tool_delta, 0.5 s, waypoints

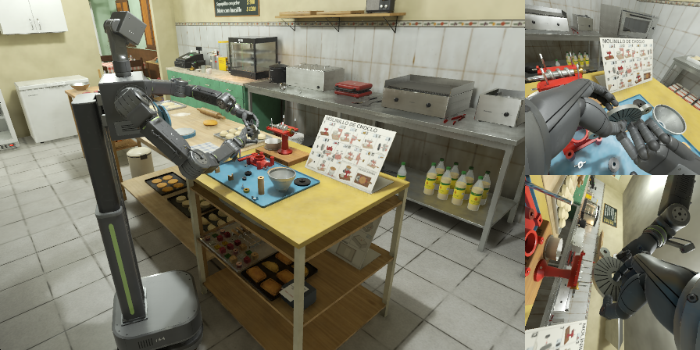R -49 557 1661, 86 19 47, -35 -44 82, 17, tips 13 19 92, 14 59 92, 6 37 53, -9 36 47, -18 35 43. L -67 515 1698, 28 66 -69, -89 -9 -44, 28, tips 13 -19 105, 20 -59 105, 5 -60 105, -8 -34 56, -18 -33 51. Base. Camera 765, -1 42 91, 100 3 0

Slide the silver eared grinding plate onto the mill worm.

R500500500500500500485t502524488i506475483m500500500r501499500l501499501 L501501504500500500490t500494500i500504500m500505500r500500500l501501499 B500500500
